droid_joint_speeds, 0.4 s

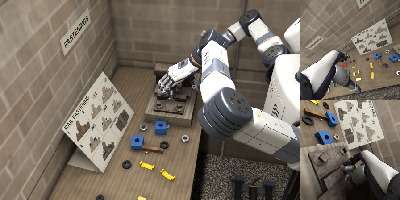R joints 56 87 -88 105 41 -26 25, 480 -492 134, 10 -29 -95, 94 33 0, 31, tips 15 24 124, 24 71 126, 6 70 125, -10 41 62, -22 40 56. L joints 125 10 -91 106 -92 89 -85, 446 -68 503, 0 0 -100, -100 0 0, 96, tips 15 12 123, 21 -106 124, 4 -106 125, -13 -107 122, -28 -104 102. Torso joints 812. Base. Camera 458 796 1223, 8 -74 -66, -100 -6 -6

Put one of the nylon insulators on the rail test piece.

[0.01, 0.01, 0.01, 0.02, 0.02, -0.01, -0.02, 0.68, 0.000, 0.000, 0.000, 0.000, 0.000, 0.000, 0.000, 0.000, 0.000, 0.000, 0.001, 0.004, -0.001, 0.000, 0.003, 0.00, 0.00, 0.00, 0.00, 0.00, 0.00, 0.00, 0.00, 0.000, 0.000, 0.000, 0.000, 0.000, 0.000, 0.000, 0.000, 0.000, 0.000, 0.000, 0.000, 0.000, 0.000, 0.000, 0.000, 0.000, 0.000, 0.000]
